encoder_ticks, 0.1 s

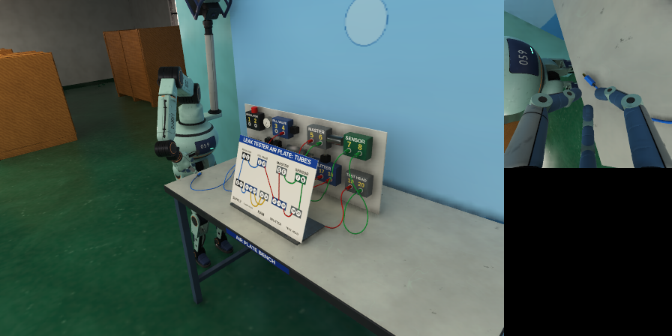R joints 45 58 86 16 77 8, 310 -245 65, -31 64 -71, 31 -64 -71, 24, tips 0 -20 146, 17 11 147, -18 10 147. Torso joints 318. Base. Camera 1667 -1032 738, -68 60 -41, 68 73 -7
2561,2711,3026,2229,2926,2140,24,0,-20,146,17,11,147,-18,10,147,318,0,0,2048

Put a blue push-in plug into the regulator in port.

2553,2719,3058,2241,2887,2136,24,0,-20,146,17,10,147,-18,11,146,318,0,0,2048
